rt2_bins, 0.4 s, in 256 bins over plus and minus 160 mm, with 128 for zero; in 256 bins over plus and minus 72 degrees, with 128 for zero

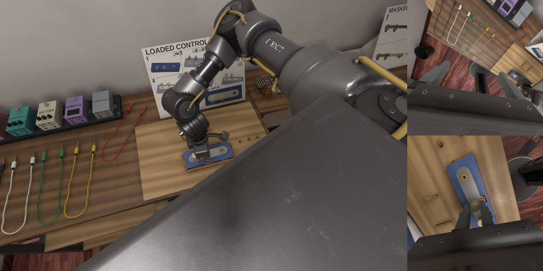R 357 -228 73, -7 -18 -98, -88 47 -3, 21. L 578 262 499, 0 0 -100, 0 -100 0, 110. Head -36 60. Camera 105 -37 747, 40 -29 -87, -58 -81 0

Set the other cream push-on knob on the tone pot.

0 128 127 127 143 122 128 255 128 128 128 128 128 128 0 128 128
